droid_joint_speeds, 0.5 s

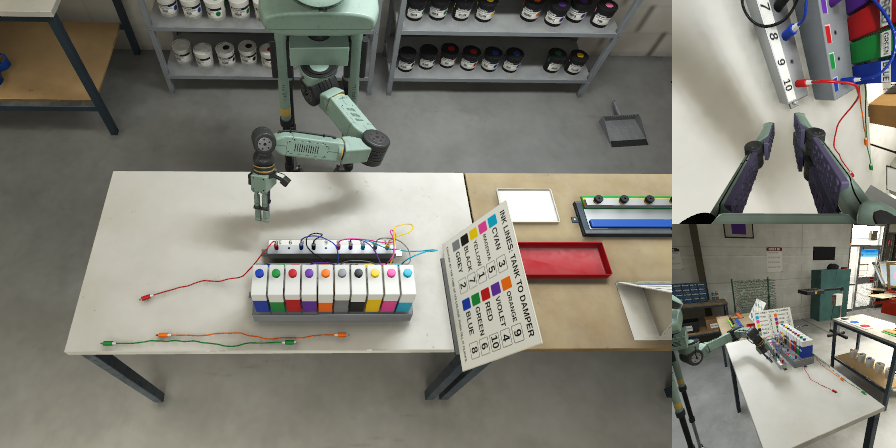R joints -33 94 69 117 -72 -99 30, 726 -185 106, 51 -5 -86, 80 -32 50, 24. Torso joints 610. Base. Camera 1550 -20 1434, -51 4 -86, 3 100 3

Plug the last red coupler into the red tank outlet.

[0.41, 0.15, 0.13, -1.06, -0.75, -0.08, -0.73, 0.80, -0.001, 0.000, 0.000, 0.000]
